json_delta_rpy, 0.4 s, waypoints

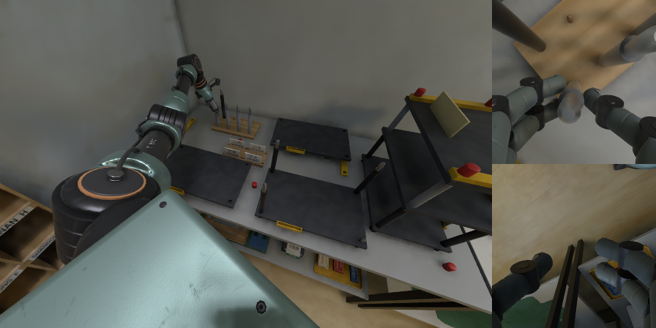R 227 -301 671, 9 -15 -98, 21 97 -13, 36, tips 0 -27 145, 12 26 147, -12 26 147. L 594 653 919, 33 -8 -94, -37 -93 -5, 13, tips 0 16 145, 12 -15 146, -12 -14 147. Base. Head 40 50. Camera 111 51 1402, 49 41 -77, 64 -77 0

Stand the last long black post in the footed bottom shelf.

{"right": {"grip": 0.29, "thumb": {"thumb_x": 0.0, "thumb_y": -0.3, "thumb_z": 0.1}, "index": {"index_x": 0.0, "index_y": 0.5, "index_z": 0.1}, "middle": {"middle_x": 0.0, "middle_y": 0.5, "middle_z": 0.1}}, "left": {"position": {"x": 0.1, "y": 0.0, "z": 0.1}, "grip": 0.00, "thumb": {"thumb_x": 0.0, "thumb_y": -20.1, "thumb_z": -9.4}, "index": {"index_x": 0.0, "index_y": 14.2, "index_z": -5.9}, "middle": {"middle_x": 0.0, "middle_y": 17.7, "middle_z": -6.7}}, "base": {"forward": 0.0, "left": -0.1, "turn_left": 0.0}}
